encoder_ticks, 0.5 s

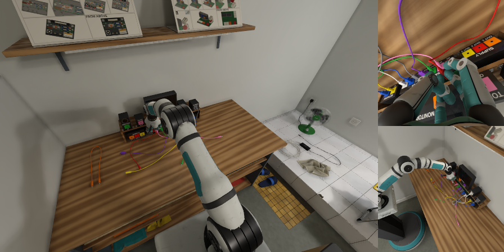R joints -6 57 64 -3 40 1, 824 74 123, 32 0 -95, 94 12 32, 22, tips 0 28 101, 21 -7 146, 10 10 148, -10 10 148, -22 -7 147. Torso joints 714. Base. Camera 20 154 866, 67 -30 -68, -41 -91 0
1980,2701,2773,2019,2503,2055,22,0,28,101,21,-7,146,10,10,148,-10,10,148,-22,-7,147,714,0,0,2048

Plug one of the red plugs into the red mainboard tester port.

1982,2706,2767,2021,2491,2110,7,0,28,101,21,-7,146,2,8,144,-1,9,144,-22,-7,147,714,0,0,2048
